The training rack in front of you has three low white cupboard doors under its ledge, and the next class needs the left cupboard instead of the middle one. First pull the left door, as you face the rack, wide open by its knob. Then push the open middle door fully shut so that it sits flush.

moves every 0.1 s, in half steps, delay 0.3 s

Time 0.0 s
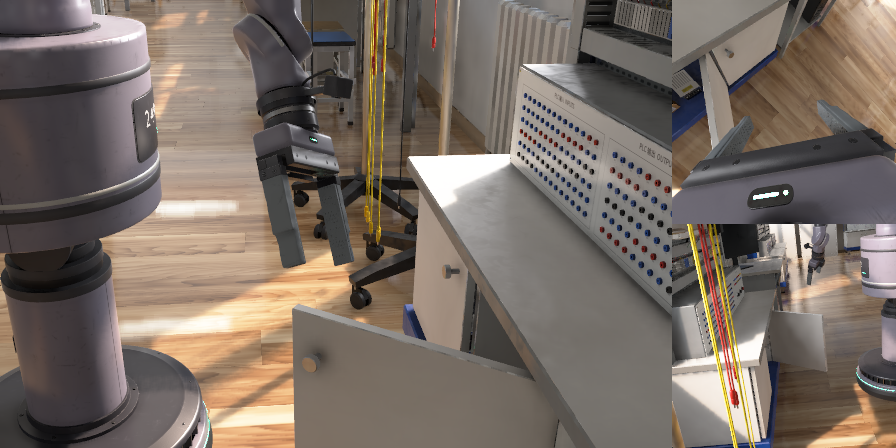C523 R498589432522583449455462419110e471454472

hold
R502500509502504498500
R507502524507512497500
R515504544513522497500
R520506561518532494500
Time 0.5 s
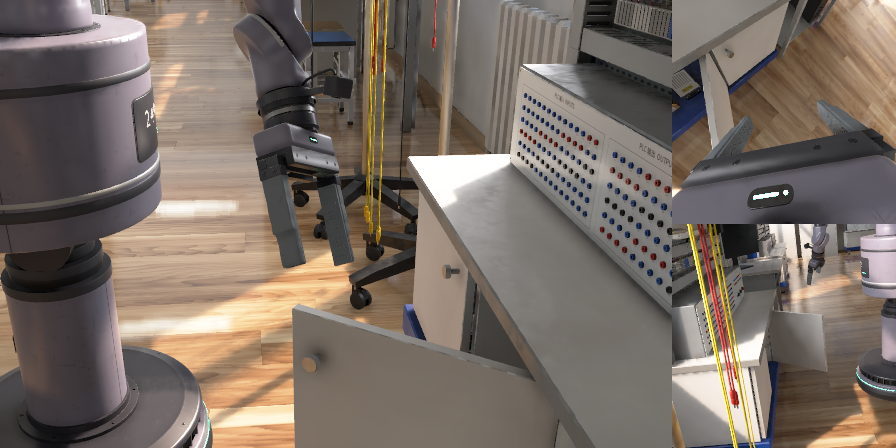C523 R498589432522583449454463419110e471454472

R524512579524542491500
R527518594534550487500
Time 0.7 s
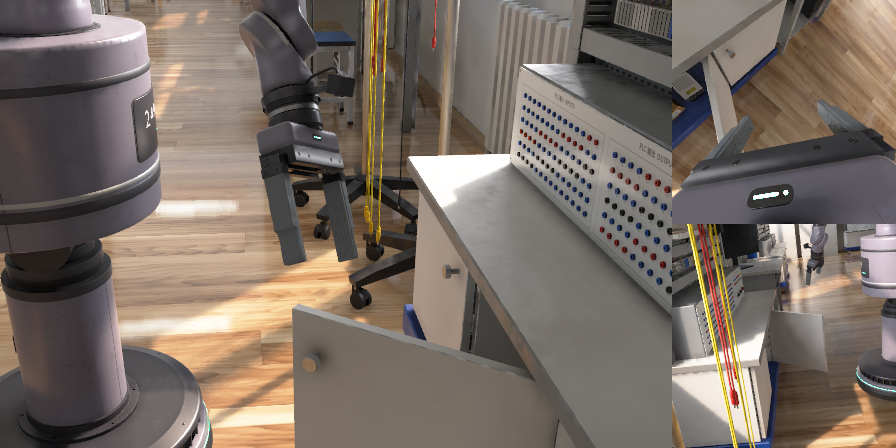C523 R500590437519585451447467422110e472453476

R530522600538552486500
R528524598538552484500
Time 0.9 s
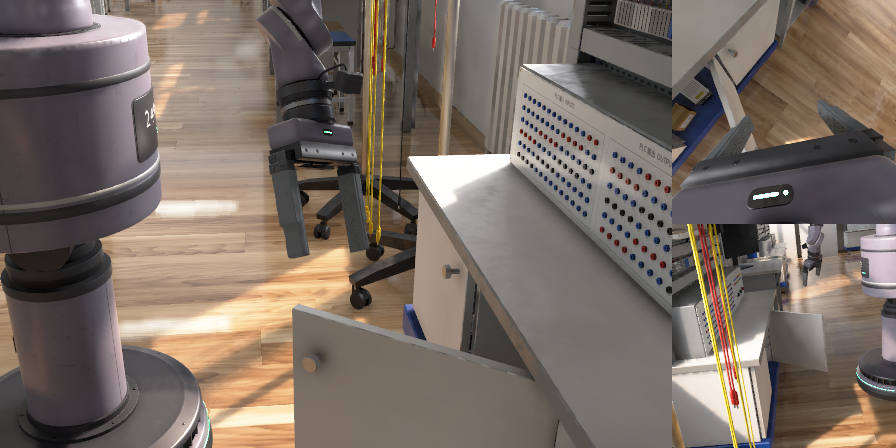C523 R502591445515588455434475429110e473453481

R528528598538554484500
R527530596540554484496
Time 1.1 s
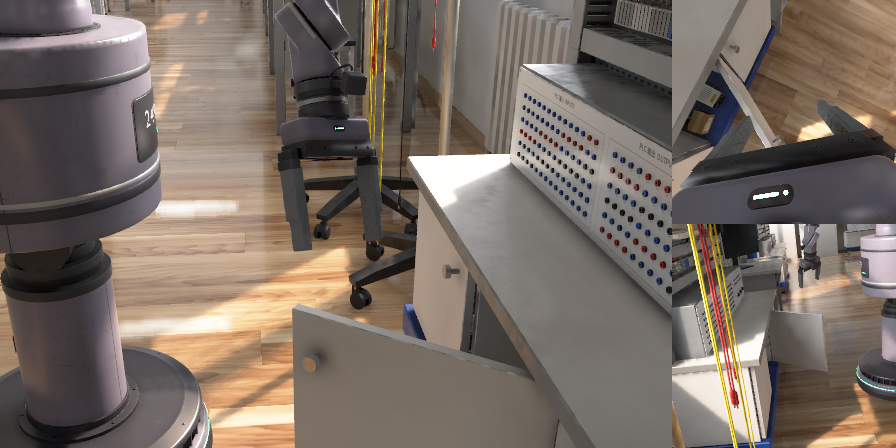C523 R505593456512593464420488441110e475453485

R525530593538554484500
R526532591538556484490
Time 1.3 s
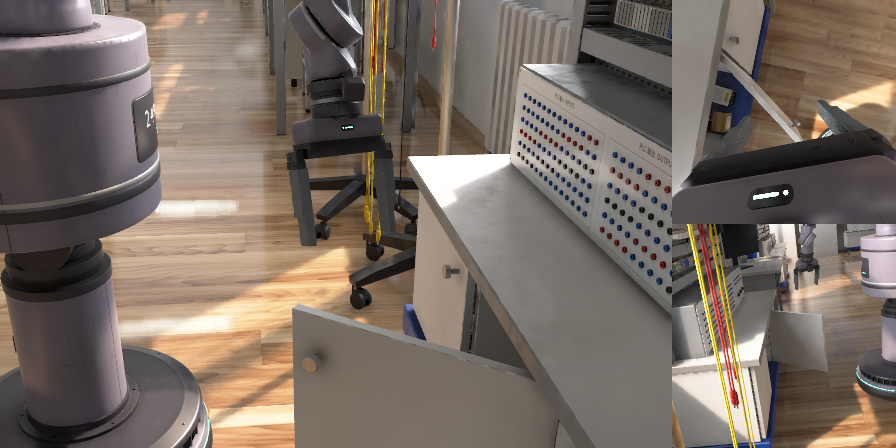C523 R508596467512596475409500458110e476455488

R524534589538556486500
R523534585539554490500
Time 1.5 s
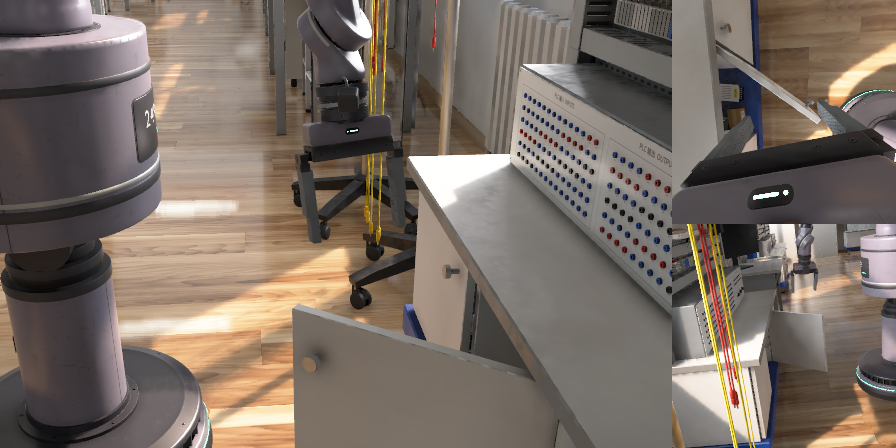C523 R511599477514598485403510478110e477457490

R521532584539554492492
R521534582540554496500
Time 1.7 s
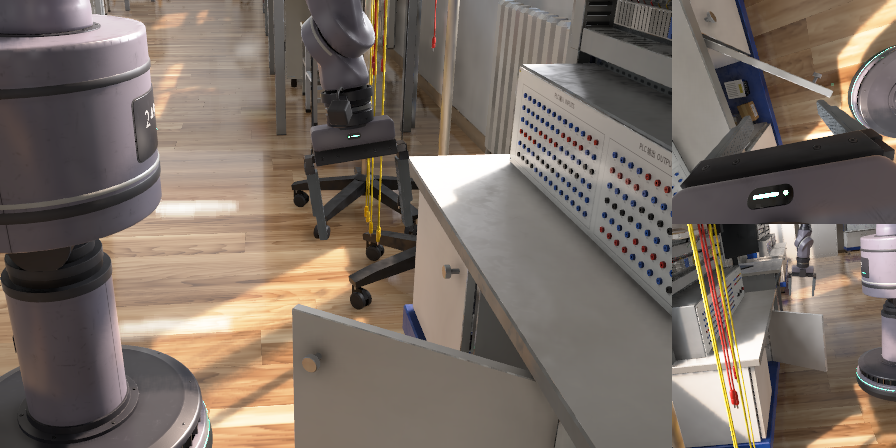C523 R514603487517598495401517502100e479459493

R524536581542554497491
R526538579540556496500
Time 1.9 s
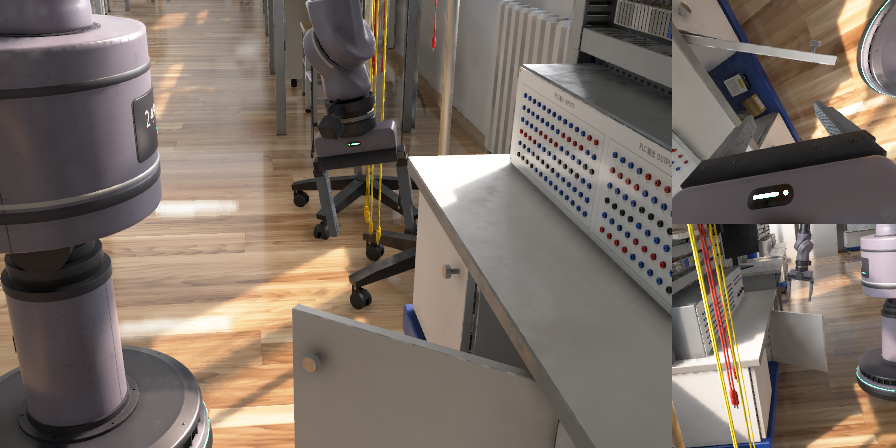C523 R517606496520598504405519524092e480463495

R530540580538558494490
R534542581535558491500
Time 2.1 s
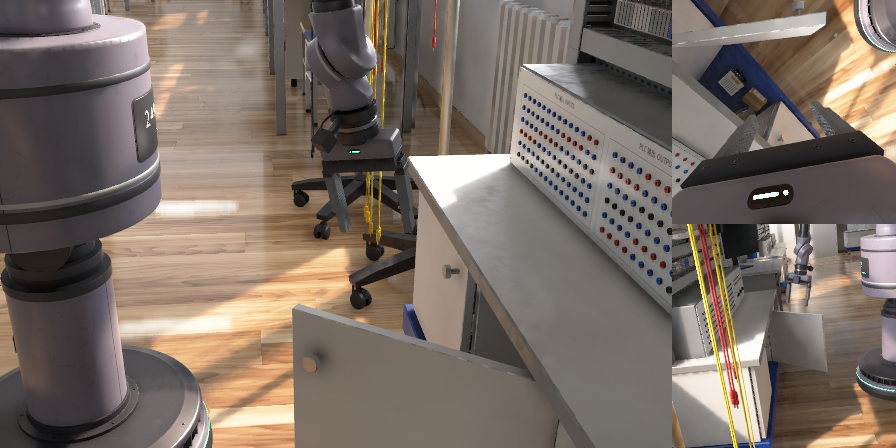C523 R519610505523596514412514546083e482468497

R538546580532560486489
R543552579528560483500
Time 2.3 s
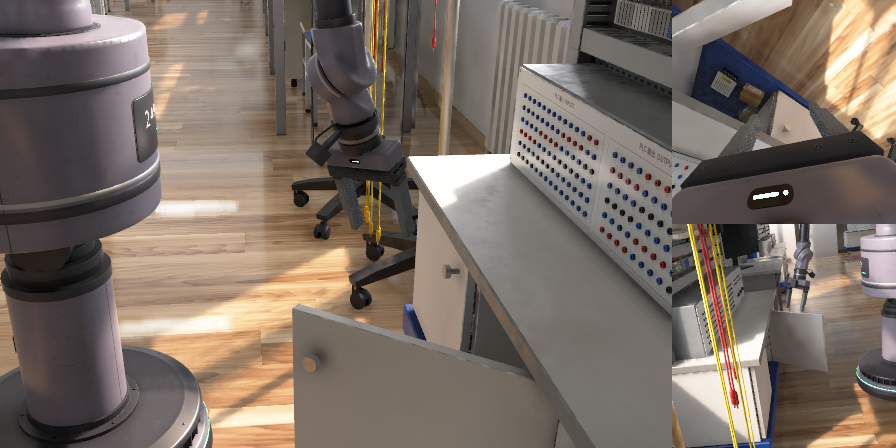C523 R522615513528594521425508566073e484473500

R548558572523558478494
R554560565518554473500
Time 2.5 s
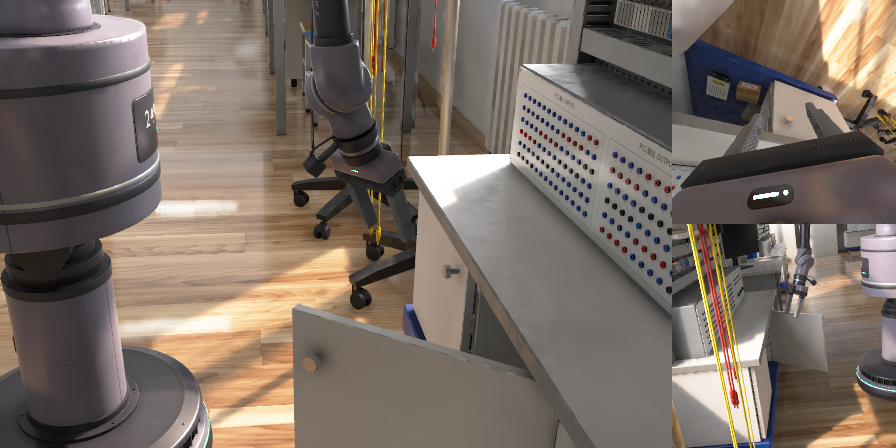C523 R526620522537590524442502581062e485480505

R551556550512544472500
R544548534510532473500
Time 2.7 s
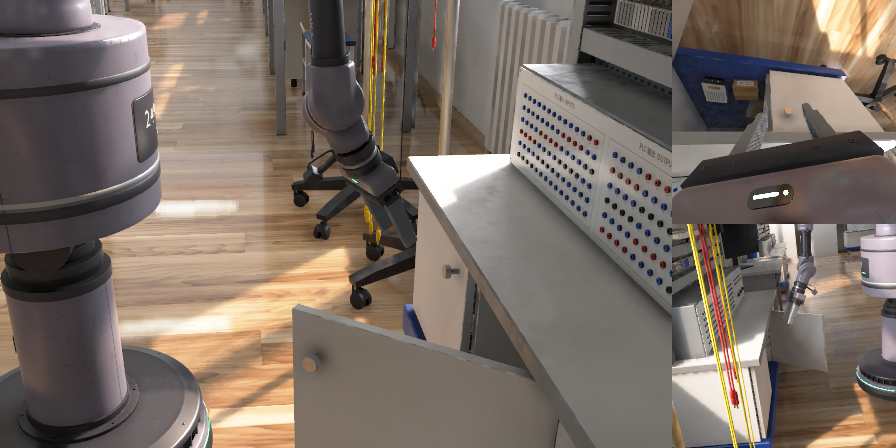C523 R532626531547585522461498592056e485489513

R536536522507522477500
R526526512503514484500
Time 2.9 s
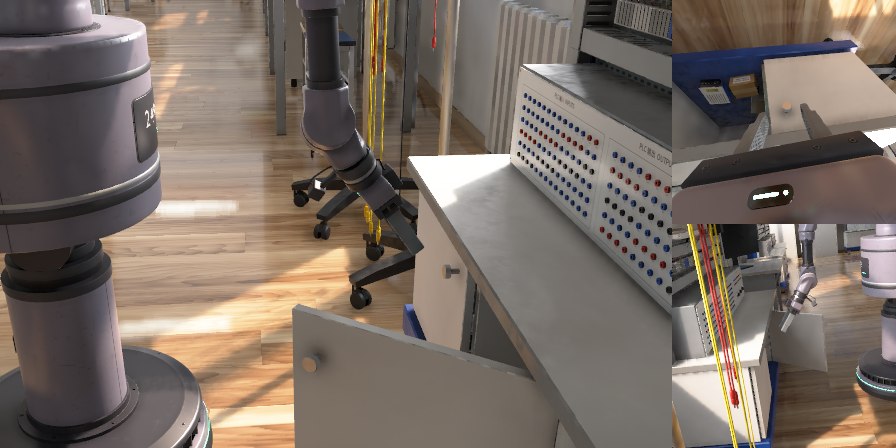C523 R538632536559579517477496597056e484500521

R515516505502508490500
R508508502
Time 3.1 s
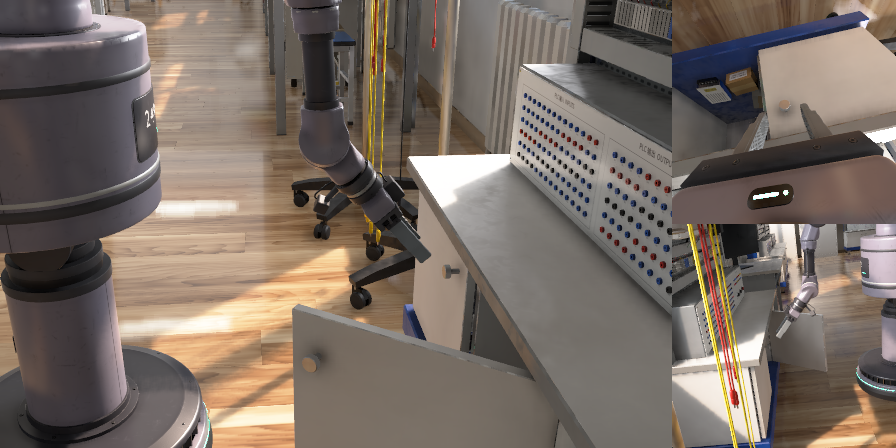C523 R542636539566574514486495599056e482508525

hold
hold
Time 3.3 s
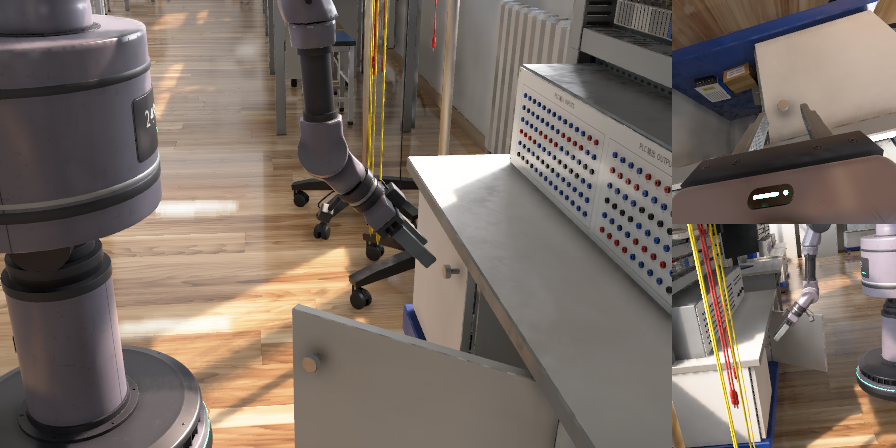C523 R544638540569571512489494599056e481511526

hold
R512512501500500500497
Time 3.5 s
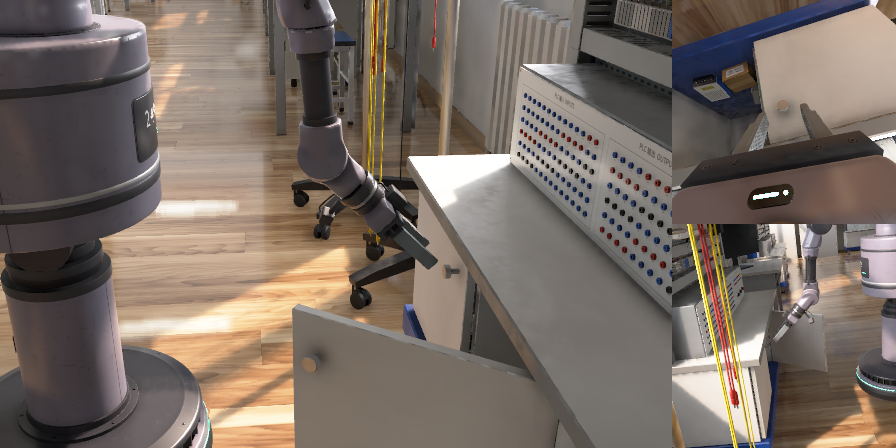C523 R544639540569571512489494599056e481512526

R524524503500500500488
R532532503
R538536504500500500483
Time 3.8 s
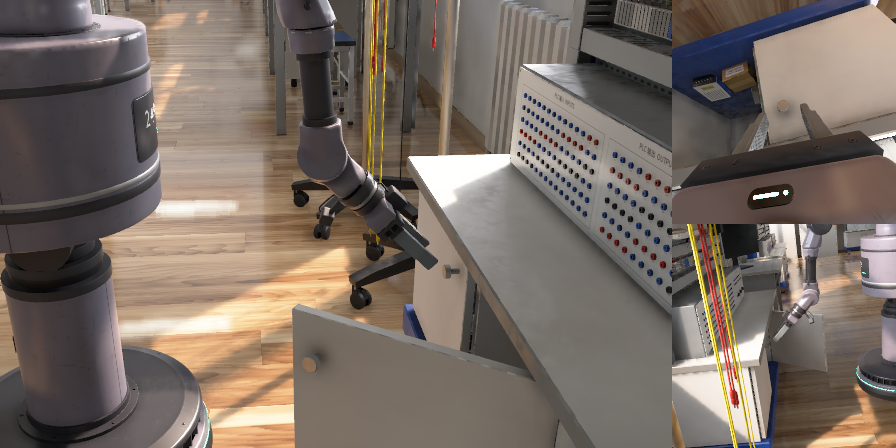C523 R544639540570571512489494599056e480514526

R536534504
R528528504
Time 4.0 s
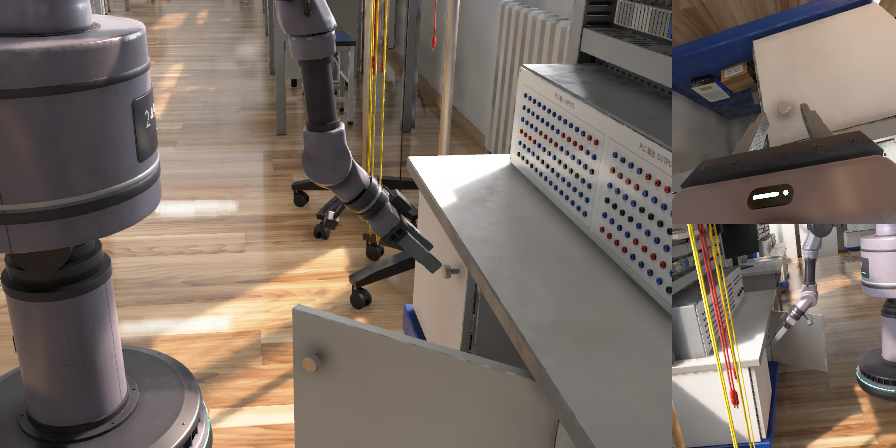C523 R548642540569571512489494599046e479518525

R520520502
R512514503
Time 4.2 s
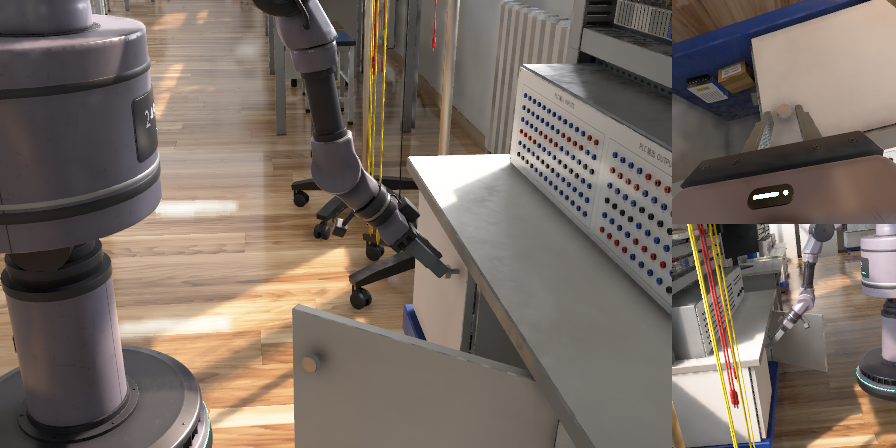C523 R552646540569571512489494599039e478524524

R506506501
hold
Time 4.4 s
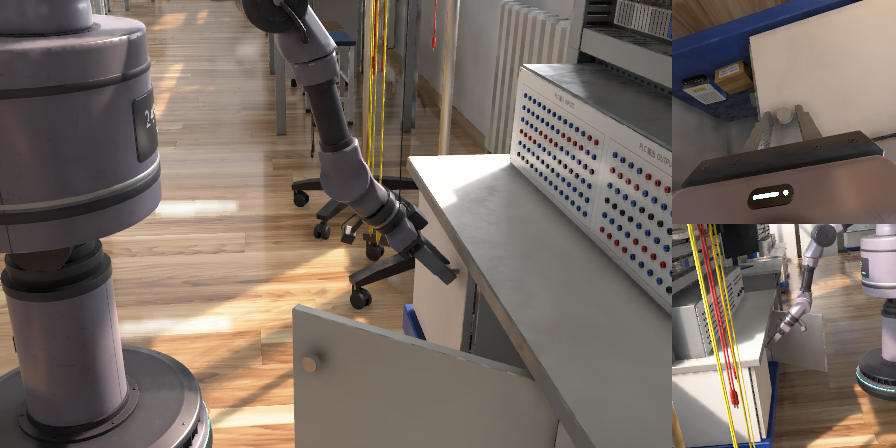C523 R555649541569571512489494599039e476528523

hold
R500500500500500500461
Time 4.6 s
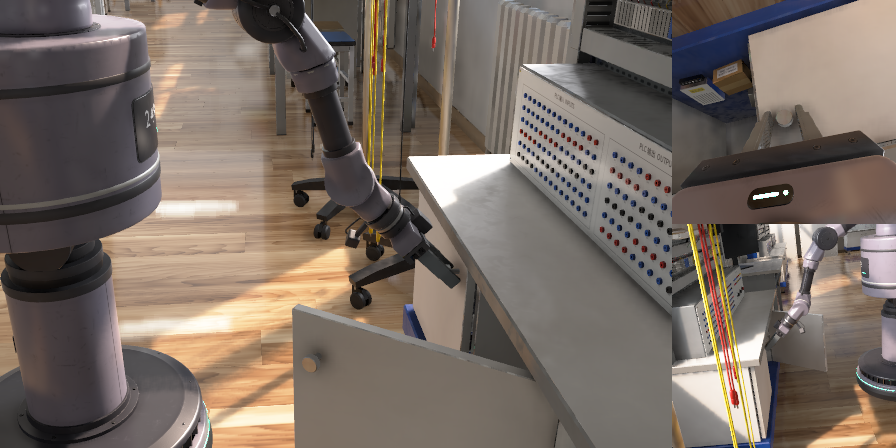C523 R556650541569571512489494599039e475530523

hold
hold
hold
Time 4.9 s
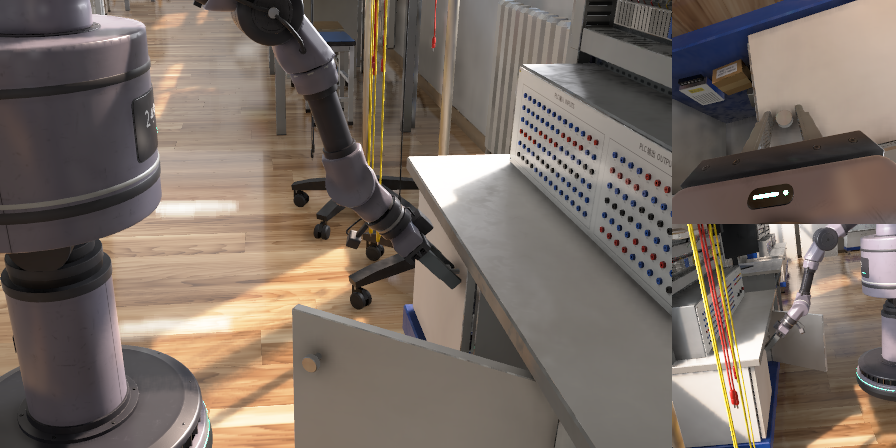C523 R556650541569571512489494599039e476530523

hold
hold
hold
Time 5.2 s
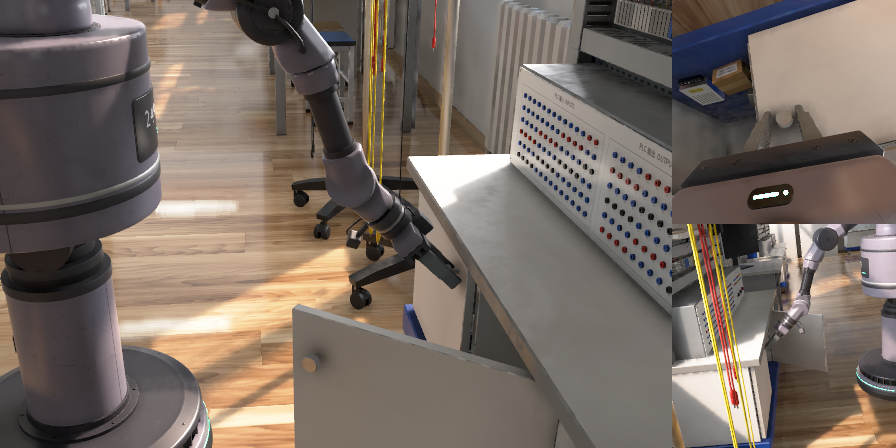C523 R556650541569571512489494599026e475530523

hold
R492502498502502500500
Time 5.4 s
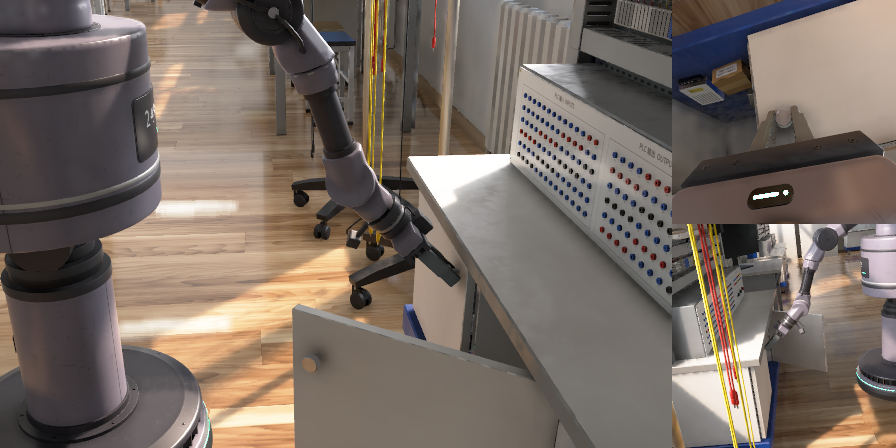C523 R556650541570571512489494599025e475530523

R482502498506506501500
R474502498510508502500
R467502499512510503500
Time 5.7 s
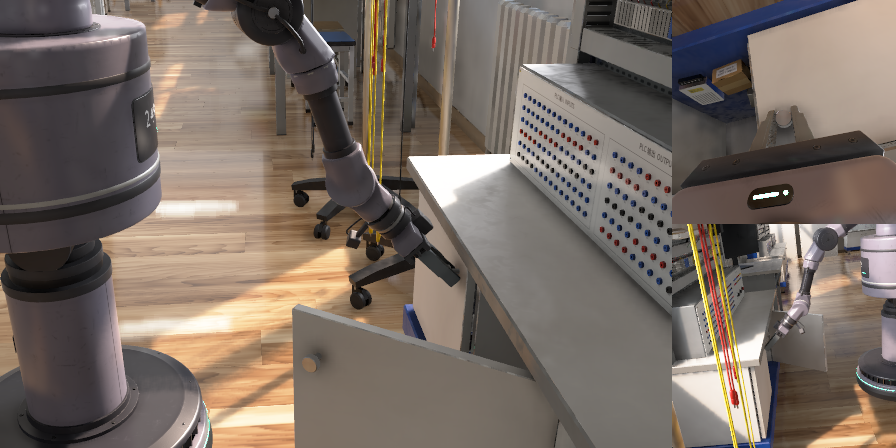C523 R556650541570571512489494599025e476530524

R457502499516514503500
R449502501517516506500
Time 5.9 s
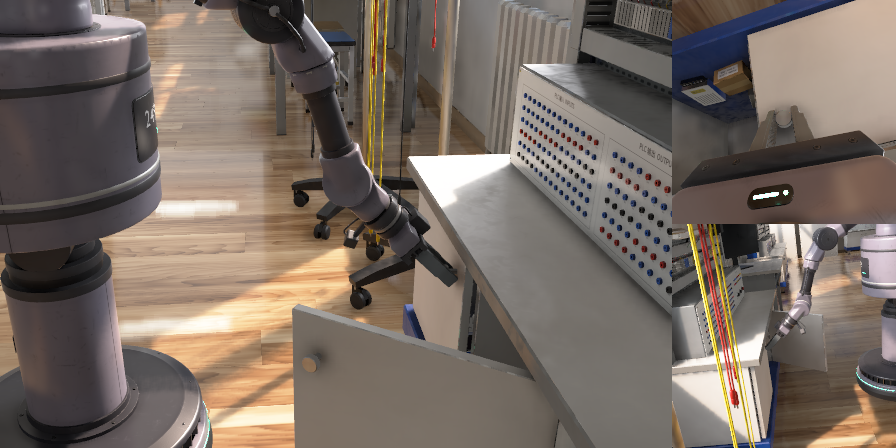C523 R554650541570571511492493599025e476528525

R442502504519518506500
R433502508523520507500
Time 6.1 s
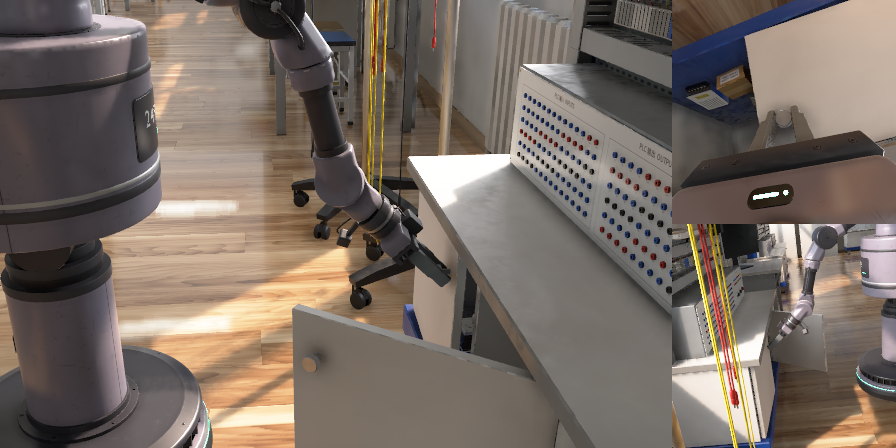C523 R550650541571570511496489599026e476527526

R423502514525524507500
R418502519525524507500
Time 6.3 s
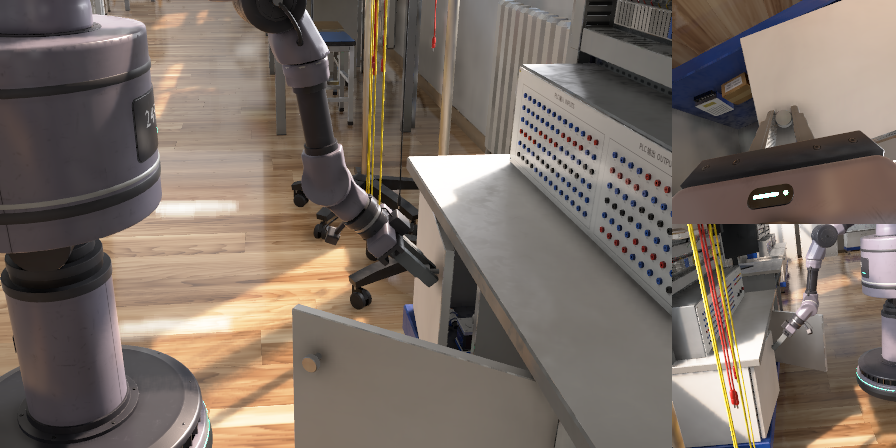C523 R544650541570570510503483598026e476525529

R415504525525524507500
R414504531525526507500
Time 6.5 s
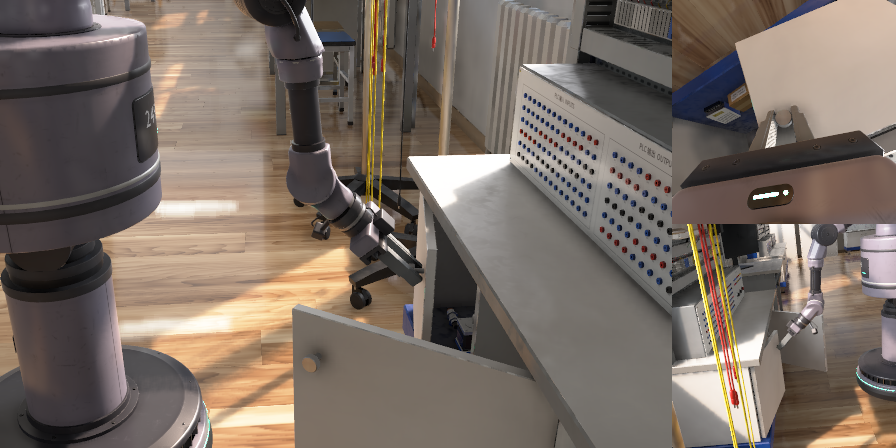C523 R536650543570571509512475596026e475523532

R410504540525526505500
R410504546525526505500
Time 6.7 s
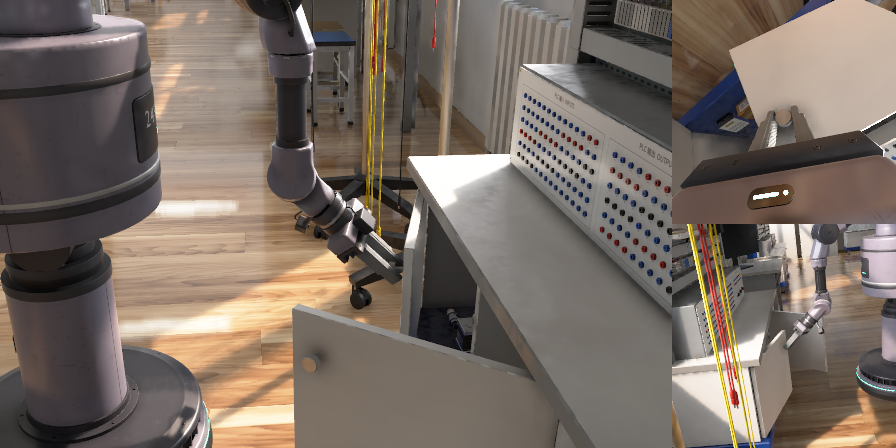C523 R527650545570571509522467592026e473521538

R413504553525524507500
R414504559523524507500
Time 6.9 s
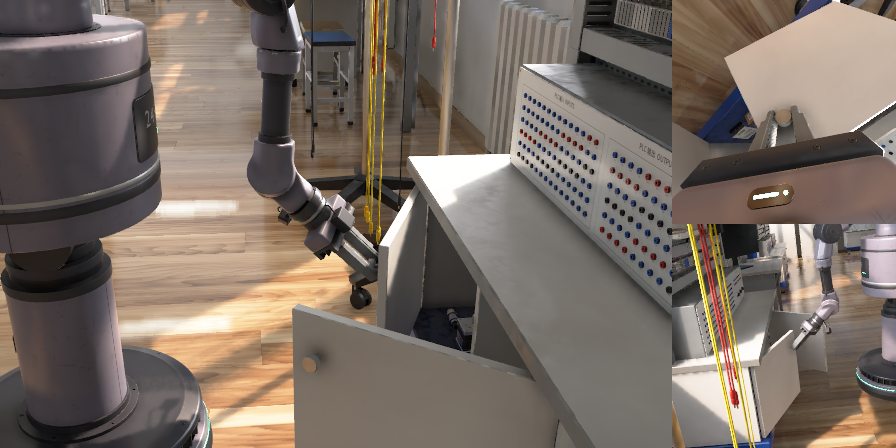C523 R517650548569572507533459585026e469521546

R418504566522522505500
R423504574522522503500
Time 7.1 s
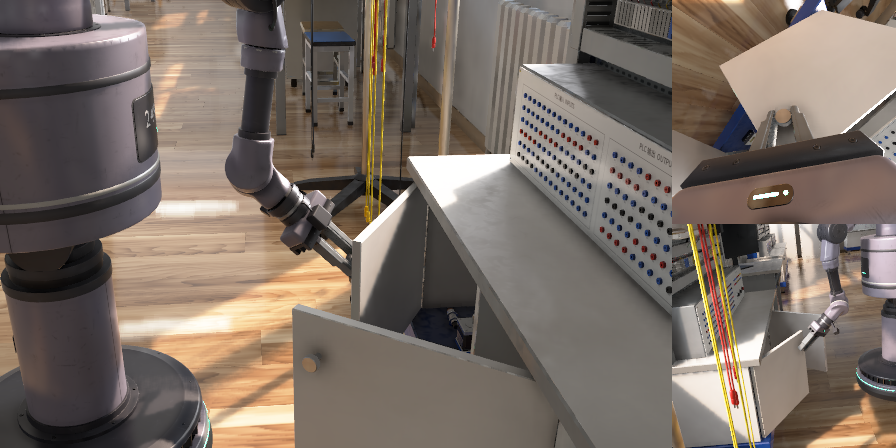C523 R507650554569572507542452577025e463521554

R428504579524522503500
R433504584524522503500
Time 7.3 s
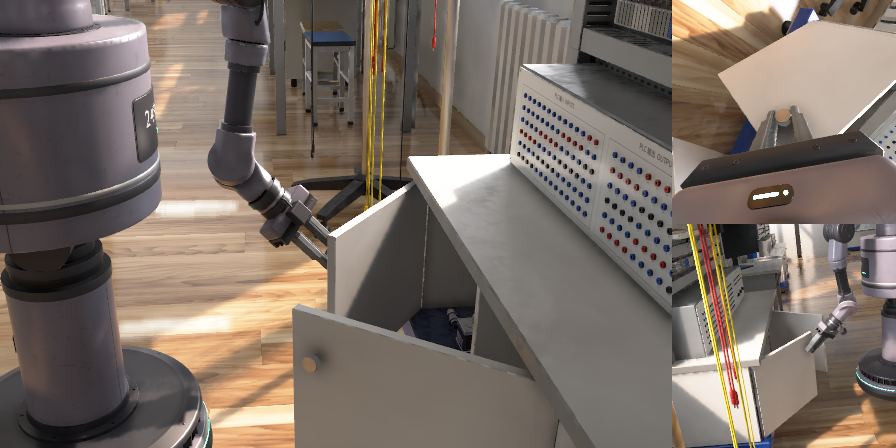C523 R498650560568573506550448569025e454520563

R440504588522520501500
R446504591520520500500
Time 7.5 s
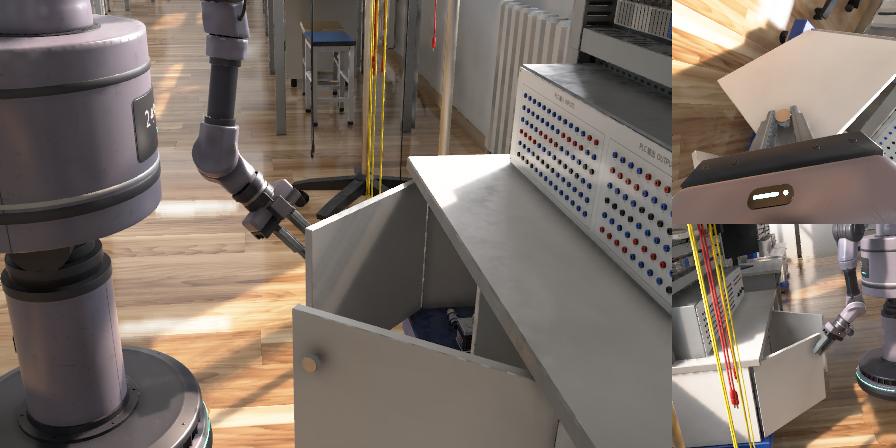C523 R490650568567574505557444560025e444520571

R451504596520520502500
R456502599520520502500
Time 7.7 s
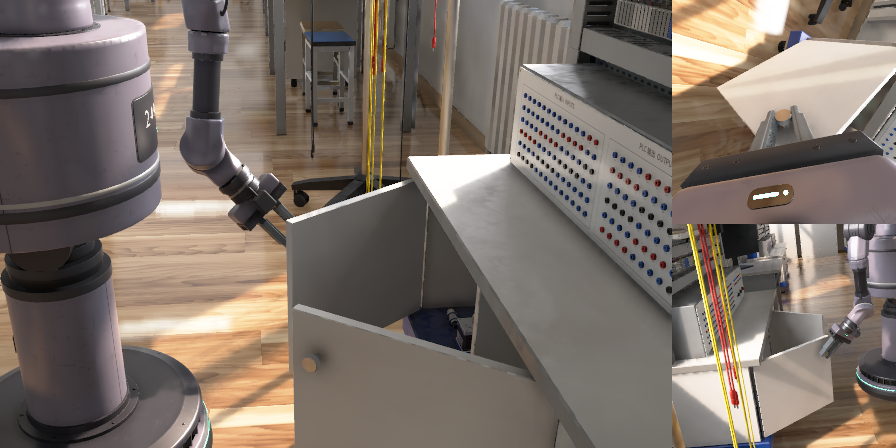C523 R482650577567574505563440550026e435520576

R464502601520518502500
R470502602518518500500
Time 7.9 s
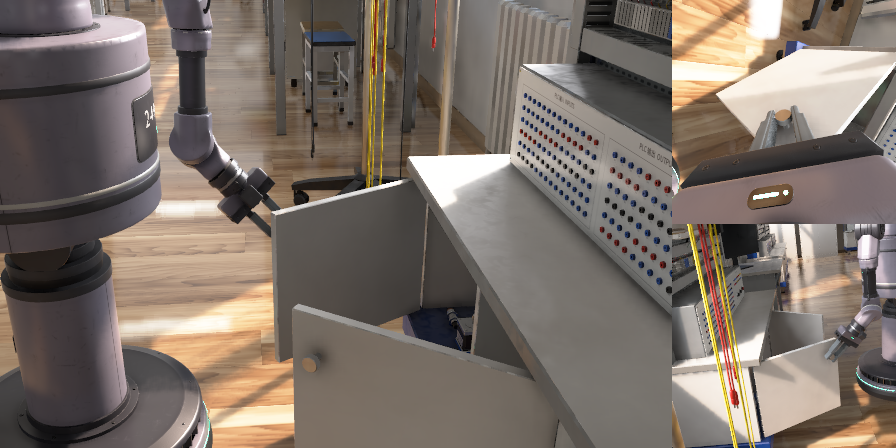C523 R477650586567574504567438540026e427520579

R480502596516518499500
R486502587516514501500
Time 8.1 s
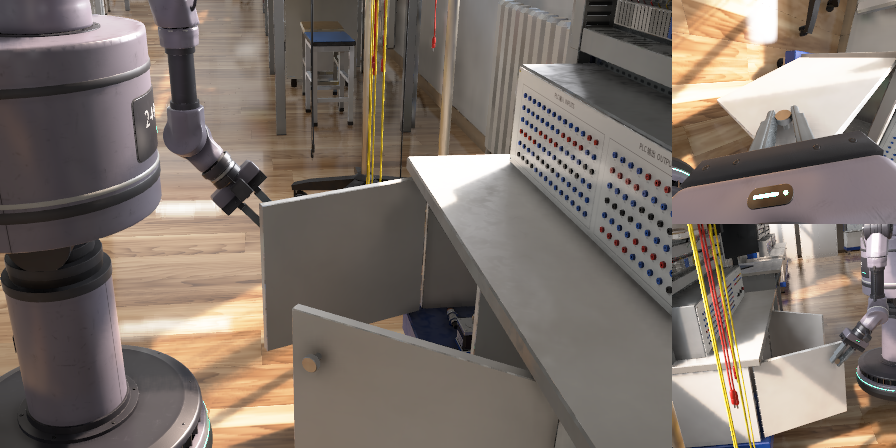C523 R472650597566575503571436531026e421521580

R490502574514510503500
R495502560510510500500
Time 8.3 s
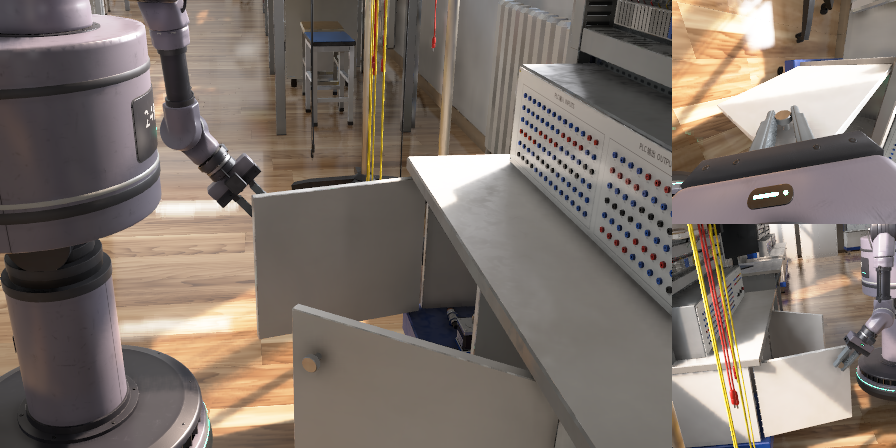C523 R469650608566575502573435521026e417525580

R499502545508506500500
R499502533508502502500
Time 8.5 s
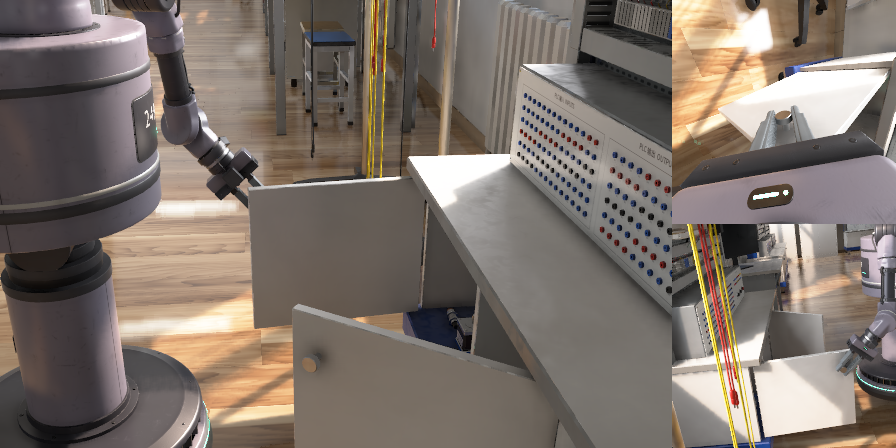C523 R467650616566575502574435513026e415529578

R500502518
R500502508502500498500
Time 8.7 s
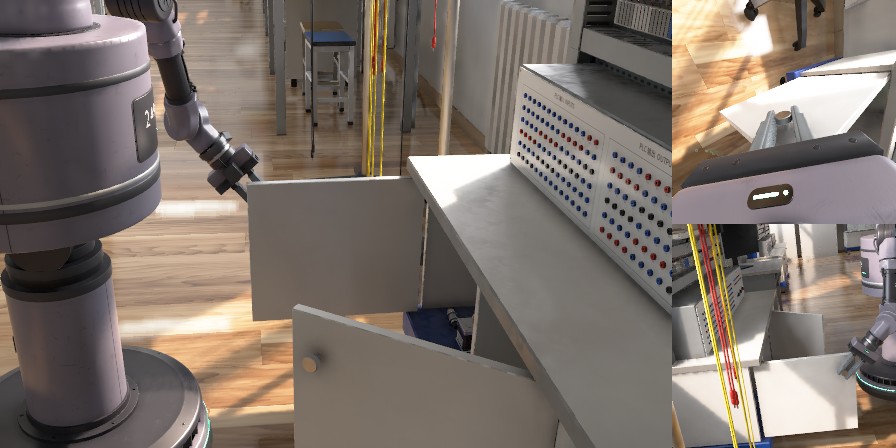C523 R467650622566575501575434508026e414534576

hold
hold
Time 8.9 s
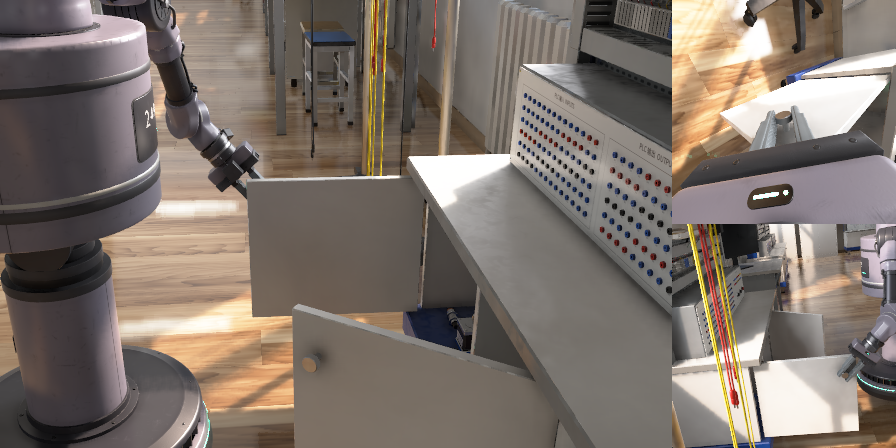C523 R467650625565576502576435506026e414535576

R500500500500500500500
hold
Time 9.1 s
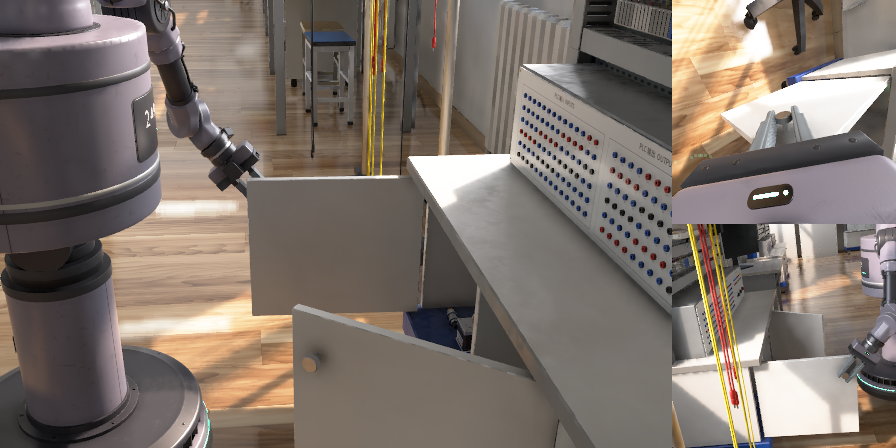C523 R467650625565576503576435506026e414536575

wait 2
R500500500500500500530
hold
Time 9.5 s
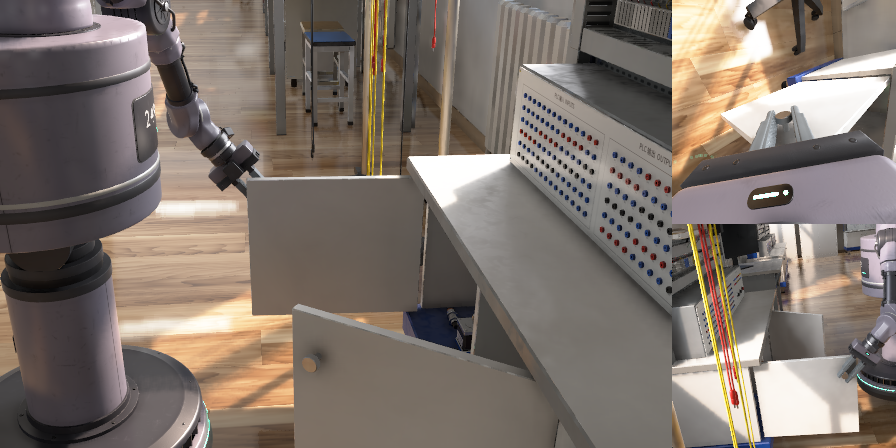C523 R467650625565576503576435506026e414536575

hold
hold
hold
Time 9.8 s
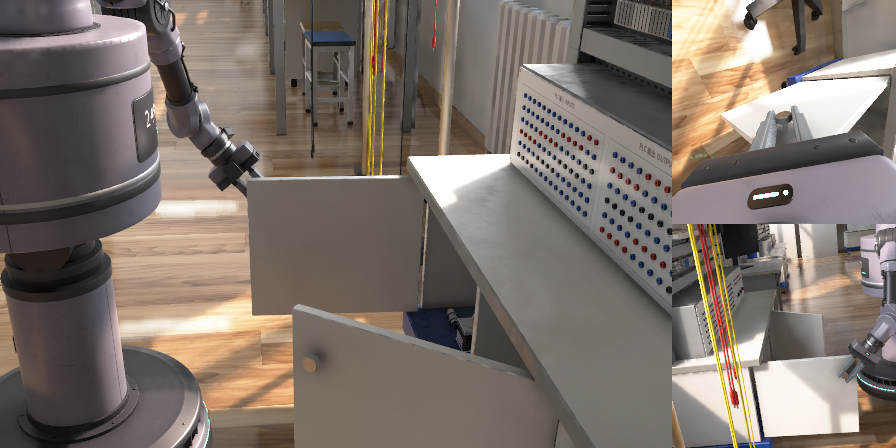C523 R467650625565576503576435506034e414536575

hold
hold
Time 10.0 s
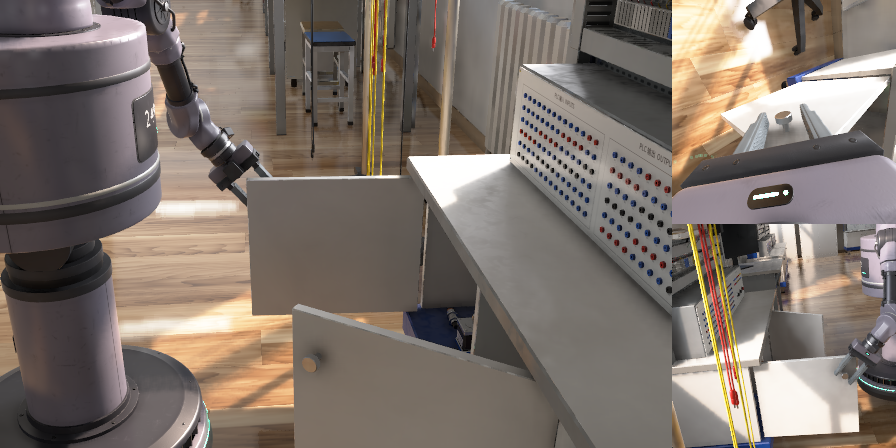C523 R467650625565576503576435506056e414536575

R493492503
R485480505
R475462511
R470444514
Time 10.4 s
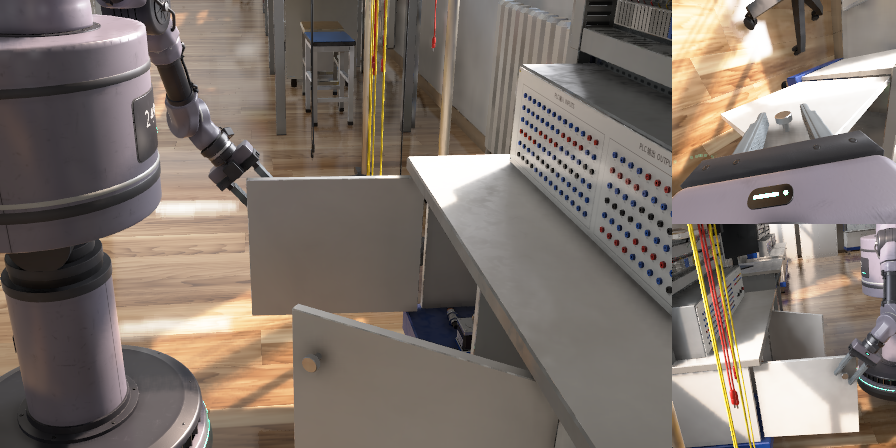C523 R467650625565576503576435506056e413535576

R474422509
R482406500498500500500
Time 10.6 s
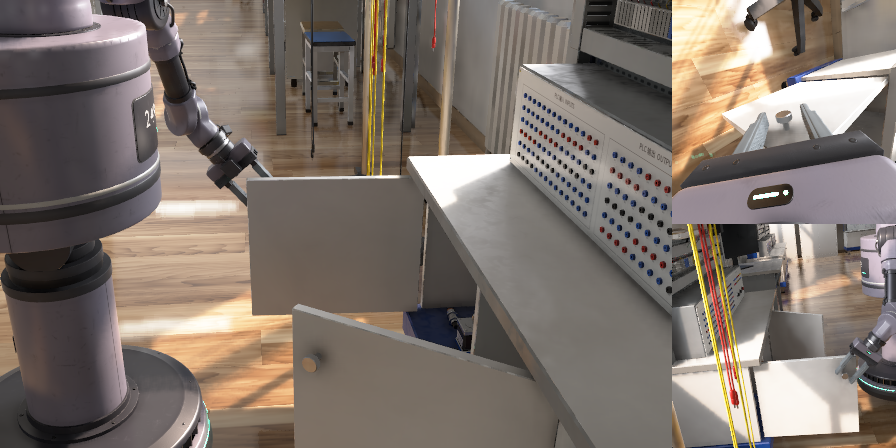C523 R465647626565576503576435506056e412529579

R501404478493494496500
R516412452489486496500
